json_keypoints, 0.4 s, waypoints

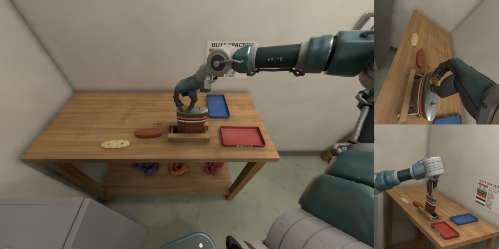R 540 -142 999, 2 0 -100, 62 79 2, 19, tips 16 30 124, 24 65 126, 6 63 125, -10 43 56, -22 42 50. Base. Head -18 48. Camera 137 -19 1366, 63 -21 -75, -30 -95 1
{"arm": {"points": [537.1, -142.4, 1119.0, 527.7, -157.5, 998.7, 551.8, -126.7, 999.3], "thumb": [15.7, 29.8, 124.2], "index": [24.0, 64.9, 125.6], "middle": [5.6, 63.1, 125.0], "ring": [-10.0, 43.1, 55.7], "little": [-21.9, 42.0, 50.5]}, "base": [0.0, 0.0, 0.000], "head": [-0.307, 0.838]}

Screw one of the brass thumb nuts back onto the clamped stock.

{"arm": {"points": [536.5, -143.0, 1120.3, 528.2, -162.8, 1000.0, 551.4, -122.4, 1000.8], "thumb": [16.4, 25.4, 124.2], "index": [24.0, 70.2, 125.5], "middle": [5.6, 68.3, 124.9], "ring": [-10.3, 42.5, 56.0], "little": [-21.4, 41.6, 50.8]}, "base": [-0.1, 0.1, 0.001], "head": [-0.306, 0.837]}
